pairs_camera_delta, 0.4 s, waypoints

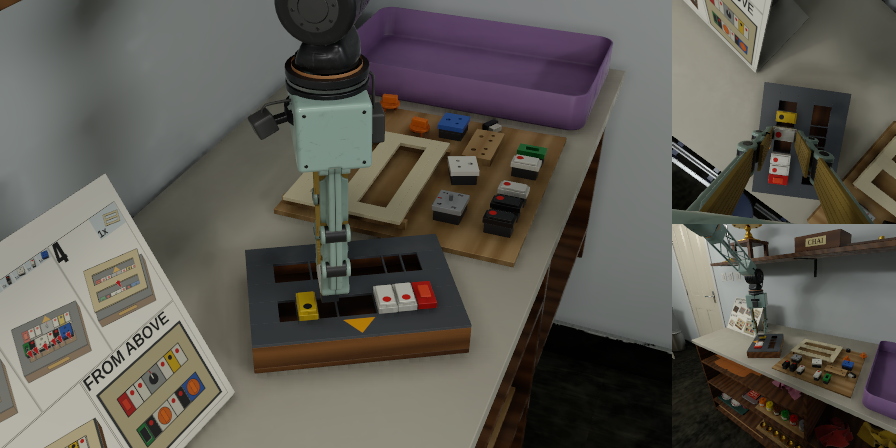R -5 47 1079, 2 83 56, -12 -55 82, 45. Base. Camera 758, -1 -83 -56

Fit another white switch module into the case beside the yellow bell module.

position x=+0 y=+7 z=+5 rotation rx=-0.3 ry=-0.5 rz=+0.5 grip=-9 | base forward=+0 left=+0 turn_left=+0.0
